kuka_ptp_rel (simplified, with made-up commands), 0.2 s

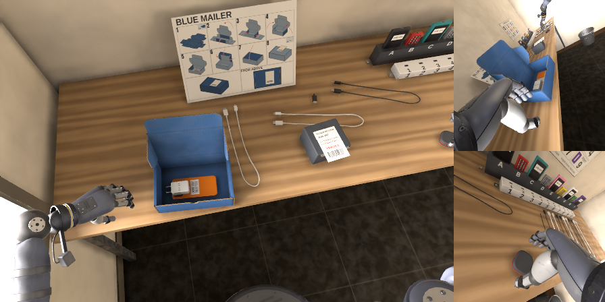R joints 63 84 -86 50 94 -34 14, 432 -802 856, 0 0 -100, 71 -70 0, 86, tips 15 -4 124, 21 98 125, 4 98 125, -13 98 122, -28 97 106. L joints 44 54 -35 83 109 -75 -63, 549 281 932, 7 -25 -96, -25 93 -26, 47, tips 15 -16 125, 21 -78 126, 4 -78 126, -12 -78 121, -28 -80 109. Torso joints 674. Base. Camera 216 93 1777, 42 -16 -89, -37 -93 -1

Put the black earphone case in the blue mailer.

R: PTP_REL {A1 -0.86, A2 -0.64, A3 0.08, A4 -1.51, A5 2.05, A6 0.59, A7 -2.07}
R: GRIP(84.3)
R: SET_thumb({thumb_x -0.1, thumb_y 2.5, thumb_z 0.2})
R: SET_index({index_x 0.0, index_y -1.8, index_z 0.3})
R: SET_middle({middle_x 0.0, middle_y -2.1, middle_z 0.0})
R: SET_ring({ring_x 0.0, ring_y -0.9, ring_z 0.1})
R: SET_little({little_x 0.2, little_y -2.8, little_z 1.4})
L: PTP_REL {A1 0.07, A2 -0.06, A3 -0.04, A4 -0.02, A5 -0.06, A6 -0.01, A7 0.06}
L: GRIP(47.2)
